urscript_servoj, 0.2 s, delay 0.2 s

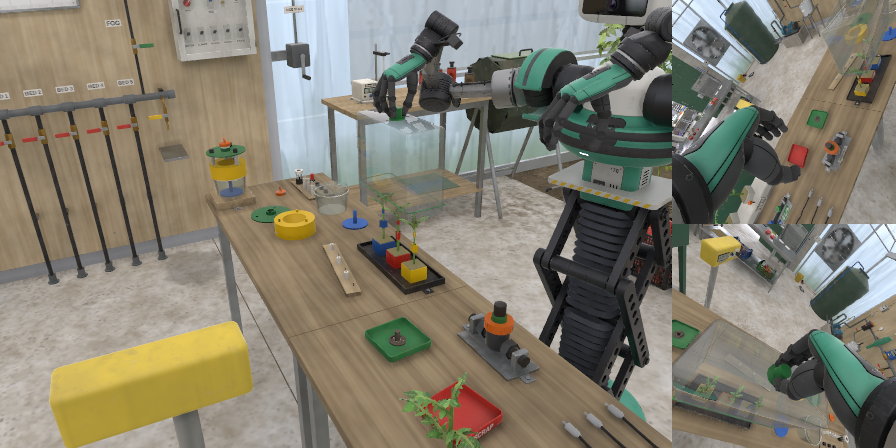R joints 62 69 -25 120 60 -105 50, 441 -339 433, 10 -3 -100, 94 -33 10, 16, tips 13 30 125, 22 60 128, 4 62 129, -12 81 122, -27 83 109. L joints 79 39 -37 96 81 -95 -2, 496 141 459, 7 -1 -100, -64 76 -6, 58, tips 15 -10 125, 21 -83 126, 4 -83 126, -12 -84 122, -28 -85 109. Torso joints 379. Base. Camera 1377 601 743, -56 -72 -42, -78 63 -5
servoj([1.0889, 1.1958, -0.4312, 2.0995, 1.0543, -1.8335, 0.8727]) # right
rq_move(213) # right
set_thumb([0.013, 0.030, 0.125]) # right
set_index([0.022, 0.060, 0.128]) # right
set_middle([0.004, 0.062, 0.129]) # right
set_ring([-0.012, 0.081, 0.122]) # right
set_little([-0.027, 0.083, 0.109]) # right
servoj([1.3800, 0.6840, -0.6500, 1.6812, 1.4144, -1.6596, -0.0362]) # left
rq_move(102) # left
set_thumb([0.015, -0.010, 0.125]) # left
set_index([0.021, -0.083, 0.126]) # left
set_middle([0.004, -0.083, 0.126]) # left
set_ring([-0.012, -0.084, 0.122]) # left
set_little([-0.028, -0.085, 0.109]) # left
set_torso([0.379])
set_base([0.000, 0.000, 0.0000])

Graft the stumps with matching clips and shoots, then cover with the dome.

servoj([0.8707, 1.3397, -0.4366, 2.2094, 1.0196, -1.6340, 1.0002]) # right
rq_move(253) # right
set_thumb([0.015, 0.048, 0.120]) # right
set_index([0.021, 0.049, 0.125]) # right
set_middle([0.004, 0.054, 0.125]) # right
servoj([1.3754, 0.6863, -0.6496, 1.6850, 1.4141, -1.6570, -0.0360]) # left
set_little([-0.028, -0.086, 0.109]) # left
set_torso([0.381])
